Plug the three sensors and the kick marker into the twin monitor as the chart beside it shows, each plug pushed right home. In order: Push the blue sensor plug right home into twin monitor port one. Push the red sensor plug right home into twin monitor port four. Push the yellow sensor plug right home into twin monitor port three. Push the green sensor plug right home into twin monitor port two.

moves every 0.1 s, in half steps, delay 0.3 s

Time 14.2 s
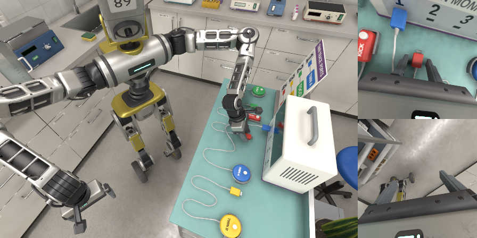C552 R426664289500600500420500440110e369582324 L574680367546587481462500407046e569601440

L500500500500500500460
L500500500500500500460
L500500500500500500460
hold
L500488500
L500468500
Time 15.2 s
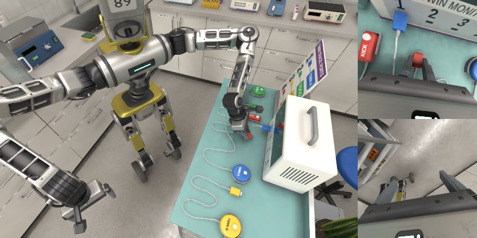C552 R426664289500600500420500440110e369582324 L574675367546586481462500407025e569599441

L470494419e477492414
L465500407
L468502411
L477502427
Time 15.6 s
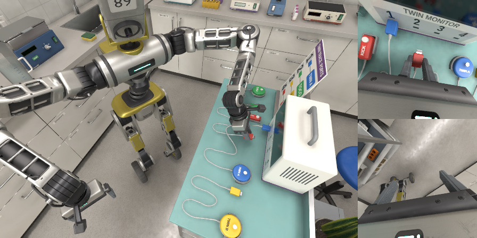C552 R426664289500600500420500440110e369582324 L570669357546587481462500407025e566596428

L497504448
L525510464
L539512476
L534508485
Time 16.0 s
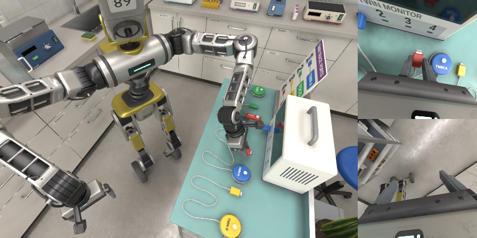C552 R426664289500600500420500440110e369582324 L564669339546587482462501407025e559598413

L521502491
L509498496
L505500498
L503500499
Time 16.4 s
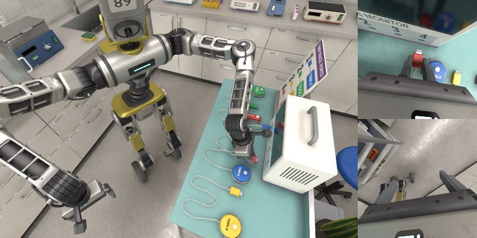C552 R426664289500600500420500440110e369582324 L570671334546587481462500407025e559600412

hold
hold
hold
L499502511502500505500
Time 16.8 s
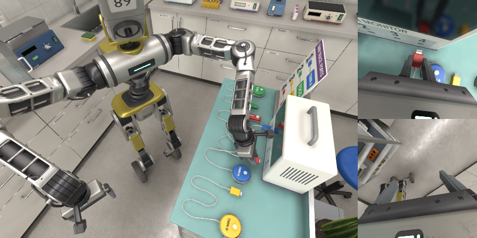C552 R426664289500600500420500440110e369582324 L572671334546587481462500407025e559600411

L496506523505500512500
L495510538508500518500
L492514546509500521500
L495516545507500520500
L496518537506500517500
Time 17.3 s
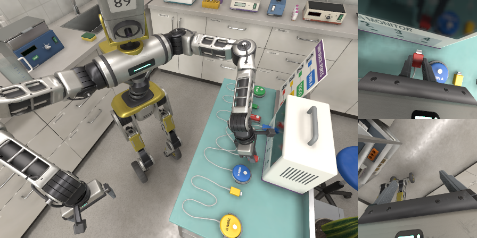C552 R426664289500600500420500440110e369582324 L571672338539590484462500407025e561601415

L497524526506500510500
L498526515503500504515
L500518509
hold
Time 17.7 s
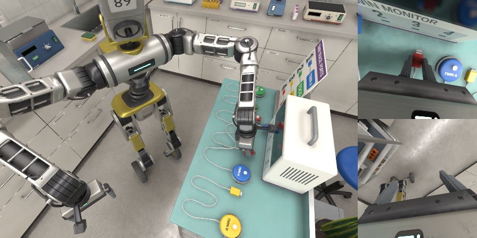C552 R426664289500600500420500440110e369582324 L570677347528595488462500407025e564602421

hold
hold
L501500498498500495500
L501502498494500485500
L500502500492500482500
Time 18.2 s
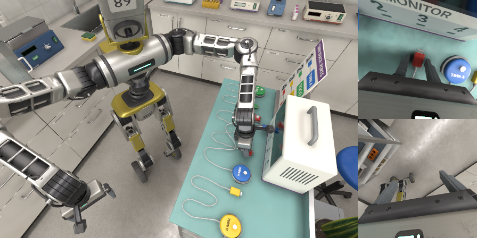C552 R426664289500600500420500440110e369582324 L570679348528595488462500407040e564603422

L500502500491500479500
L500500500493500480500
L500502500494500485500
L500500500496500491500
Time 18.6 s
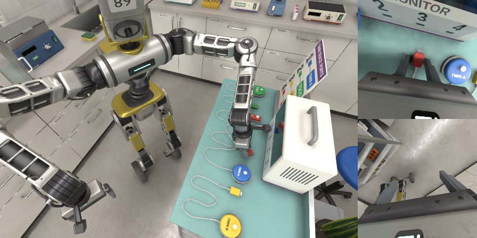C552 R426664289500600500420500440110e369582324 L570679348538591484462500407040e564603422

hold
hold
hold
L500500500500500500460
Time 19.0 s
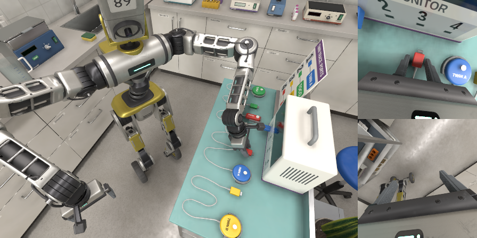C552 R426664289500600500420500440110e369582324 L570679348546587481462500407040e564603421

hold
hold
hold
L500488500
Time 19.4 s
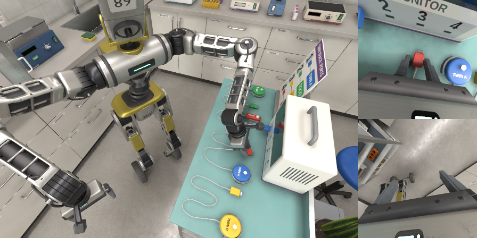C552 R426664289500600500420500440110e369582324 L570679348547586481462500407025e564603421

L500468500
L497454494e497472501
L492454482e492474489
L486466464e486486472
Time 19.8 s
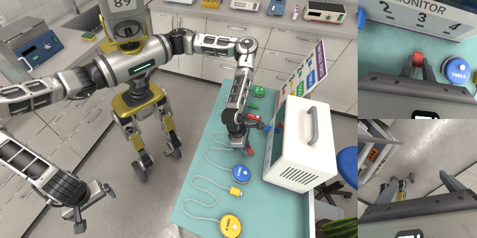C552 R426664289500600500420500440110e369582324 L570676348547586481462500407025e564601422

L482484451e479496456
L486500451
L502510464
L517512478
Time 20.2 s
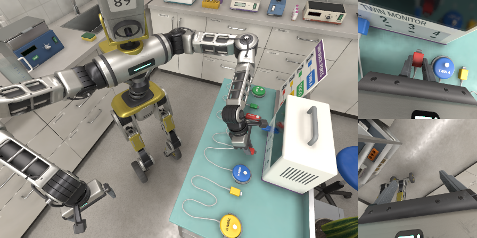C552 R426664289500600500420500440110e369581324 L568669342546586481462500407025e562598419

L524508486
L518502492
L509500496
hold
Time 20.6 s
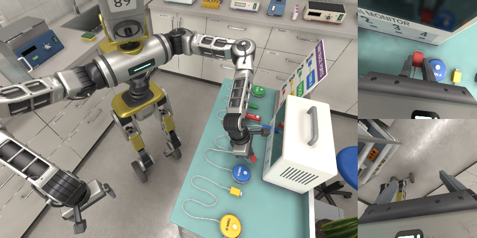C552 R426664289500600500420500440110e369582324 L570671335547587481462500407025e559600412

hold
L500500500
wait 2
L512502495
L523502492
L521500491
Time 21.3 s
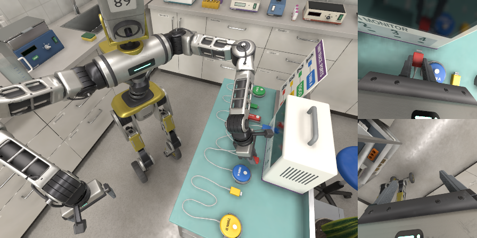C552 R426664289500600500420500440110e369582324 L571671334547586481462500407025e559600412

L518500492
L516500493
L516500493
L518500492
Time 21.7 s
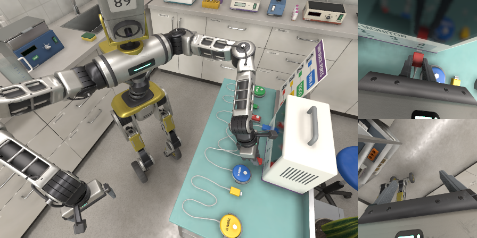C552 R426664289500600500420500440110e369582324 L575671333546587481462500407025e558601411

L523500492
L520500493
hold
hold
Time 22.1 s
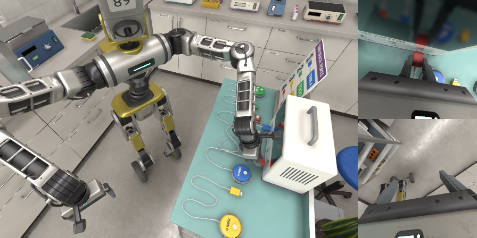C552 R426664289500600500420500440110e369582324 L577671332546587482462501407025e558602410

hold
L505500498
L500500500
L497500501
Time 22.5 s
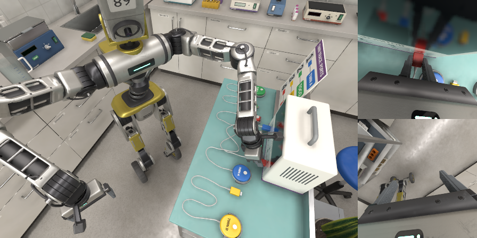C552 R426664289500600500420500440110e369582324 L578671332546587482462500407025e558602410

hold
hold
L500500500500500500521
L497498501
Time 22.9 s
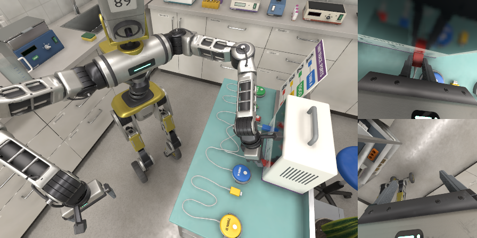C552 R426664289500600500420500440110e370582324 L578671332547586481462500407025e558602410

L491482504
L483466506
L472464500
L461472492
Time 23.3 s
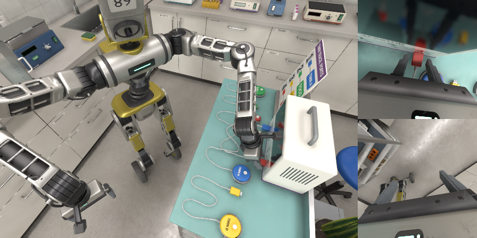C552 R426664289500600500420500440110e369582324 L577670332547586481462500407046e558601411

L446484474499502497500
L432496457498502495500
L420500446498502495500
L415502443497500496500
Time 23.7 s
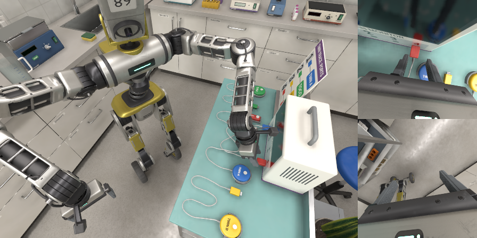C552 R426664289500600500420500440110e369582324 L568664330547586480462500408046e557597409

L413502442497500496500
L417502444498502495500
L432502453498502495500
L452506466497500496500
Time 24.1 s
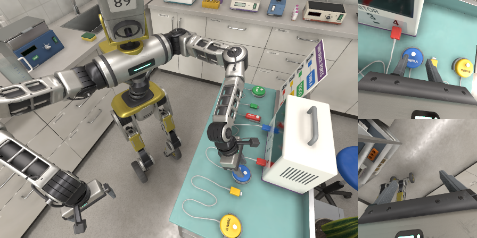C552 R426664289500600500420500440110e370582324 L550664318550584479461500408046e545599395

L478510478
L495512488
L503510495
L504506497
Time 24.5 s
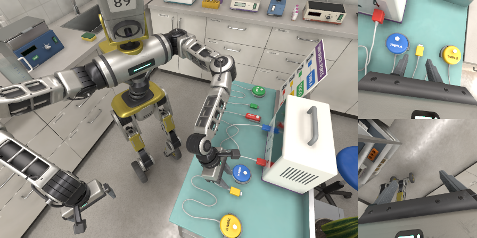C552 R426664289500600500420500440110e370582324 L539665310552582478461500408046e535601387

hold
hold
hold
L509514496
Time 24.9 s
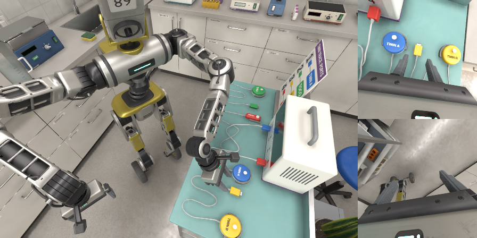C552 R426664289500600500420500440110e369582324 L540667309552582478461500408046e535603387

L519528490
L529542484500498500500
L534548485
L530544487
L521532491
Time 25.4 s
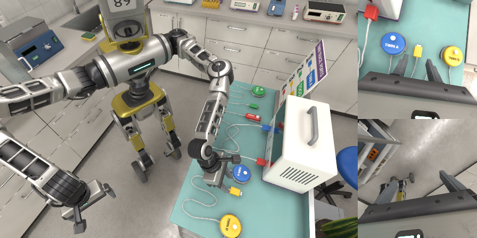C552 R426664289500600500420500440110e369582324 L543671308552582478461500408046e533607386

L510516494
L503506499
hold
hold
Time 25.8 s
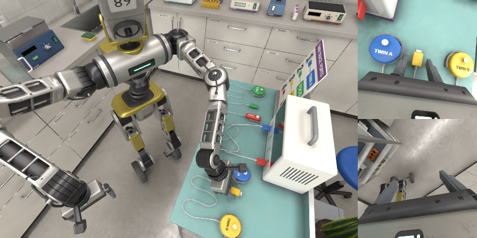C552 R426664289500600500420500440110e369582324 L548679305552582478462500408046e531612385

L503498499501500498460
L500498500501500498460
L500500500500500500469
L500500500
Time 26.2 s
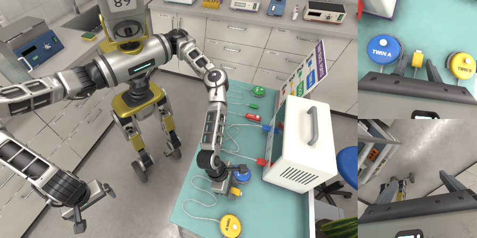C552 R426664289500600500420500440110e369582324 L549679305553582478462500408045e531612385

L500496500
L500478500
L502456501
L503444506
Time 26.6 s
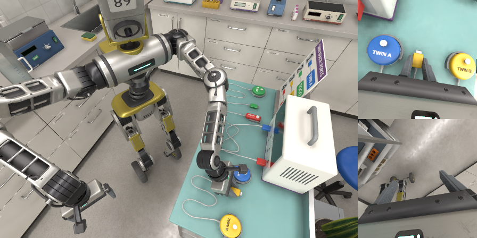C552 R426664289500600500420500440110e369582324 L549679305553582478462500408025e531612385

L506444515
L513462535
L522480556
L532494578
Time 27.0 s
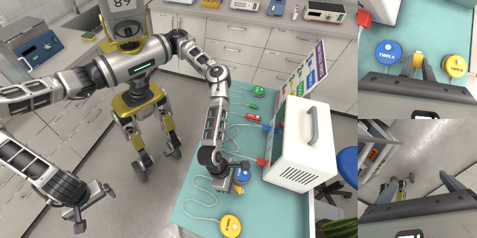C552 R426664289500600500420500440110e369582324 L549670306553582478462500408025e535605387

L539498593
L542500601
L542502601
L543502600e552478584
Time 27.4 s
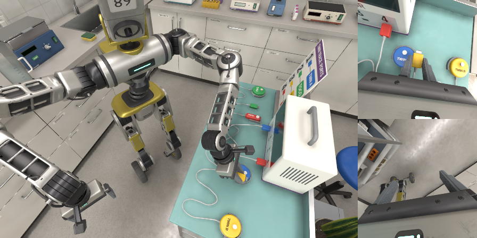C552 R426664289500600500420500440110e369582324 L554666320553582478462500408025e549599399

L541502594
L536504575
L531510552
L534522521
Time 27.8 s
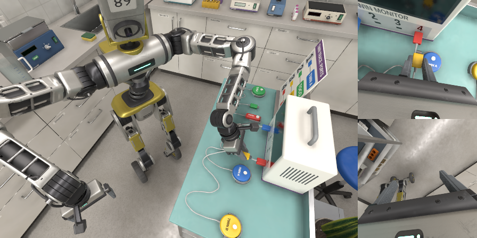C552 R426664289500600500420500440110e369582324 L562666339553582478462500408025e559595413

L539532499
L536524488
L526510490
L515500494
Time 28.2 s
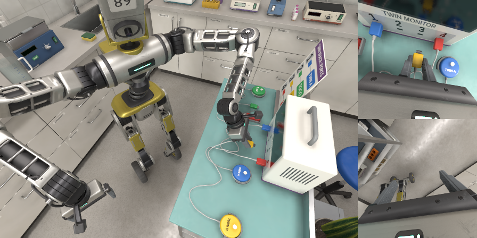C552 R426664289500600500420500440110e369582324 L571669350553582478462500408025e564596425

L506500497
hold
hold
hold
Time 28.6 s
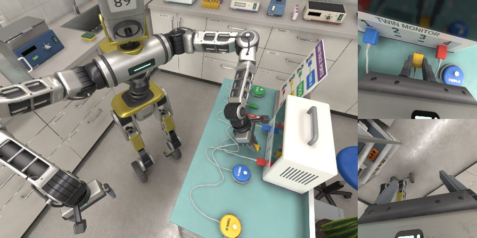C552 R426664289500600500420500440110e369582324 L576671348553582478462500408025e564597424

hold
hold
L499500502
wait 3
L511500497
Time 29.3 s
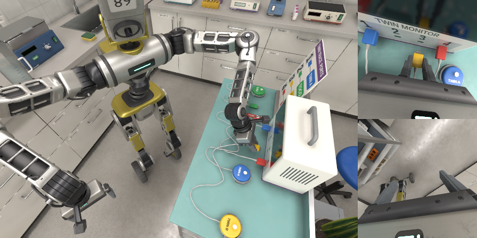C552 R426664289500600500420500440110e369582324 L576671348553582478462500408025e564597424

L520498493
L523500492
L521500491
L518500492
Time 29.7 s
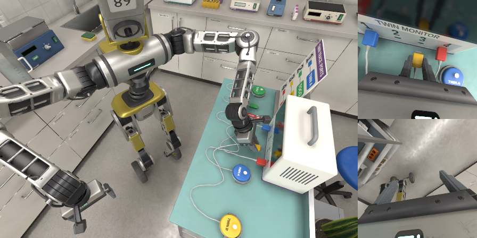C552 R426664289500600500420500440110e369582324 L578671348553582478462500408025e564597424

L515500494
L515500494
L515500494
L519500495
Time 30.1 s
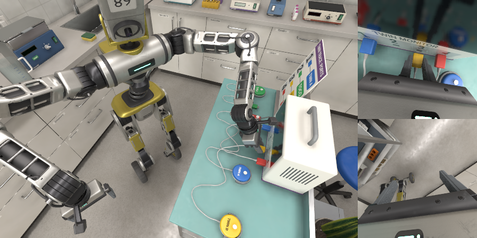C552 R426664289500600500420500440110e369582324 L582671346553582478462500408025e564598424

L523500492
hold
hold
hold
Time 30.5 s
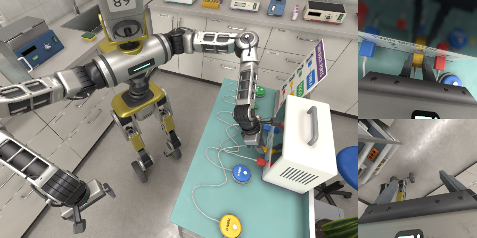C552 R426664289500600500420500440110e369582324 L583671345552583479461500408025e564599423

L505500498
L499500502
hold
L499500502
hold
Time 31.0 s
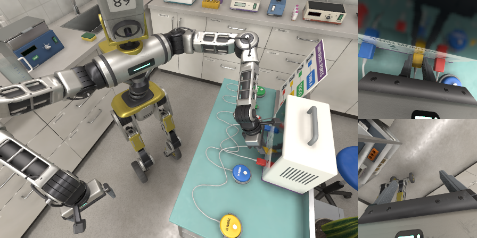C552 R426664289500600500420500440110e370582324 L584671345553582479462500408025e564598423

hold
L499500502500500500521
L499498502
L488482505
L478466511
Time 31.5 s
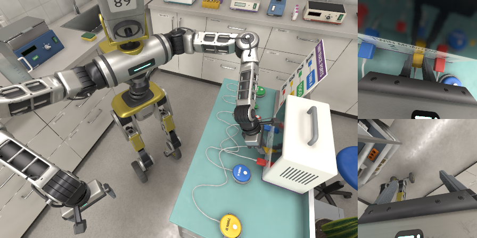C552 R426664289500600500420500440110e369582324 L584671345553582478462500408025e564599423

L478466522
L487474536
L498486561501500503500
L506496584503500504500
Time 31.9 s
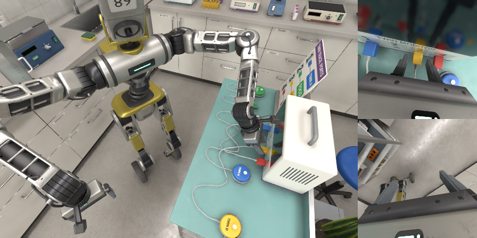C552 R426664289500600500420500440110e369582324 L581666347553582478462500408046e565595426

L509502599503500504500e515498596
L509502606e508498608
L510502609503500504500e502512618
L510502609502500505500e494536625
